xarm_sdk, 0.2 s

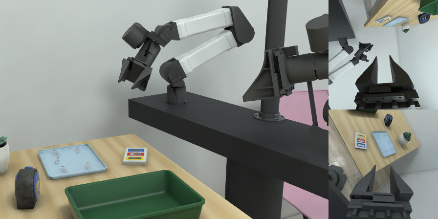R 279 -256 959, 74 31 -60, 61 -67 41, 40. L 221 155 986, 43 -87 -25, 90 42 8, 33. Camera 921 757 1197, -59 -77 -26, -80 61 1
right.set_servo_cartesian([279.4, -255.7, 958.7, 145.4, -43.6, 67.8])
right.set_gripper_position(453)
left.set_servo_cartesian([221.3, 155.5, 986.3, 161.4, 75.0, 97.2])
left.set_gripper_position(377)

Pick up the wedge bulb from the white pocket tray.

right.set_servo_cartesian([283.3, -250.9, 957.3, 139.1, -36.6, 81.6])
left.set_servo_cartesian([234.2, 134.4, 981.8, 164.4, 73.0, 101.7])
left.set_gripper_position(276)
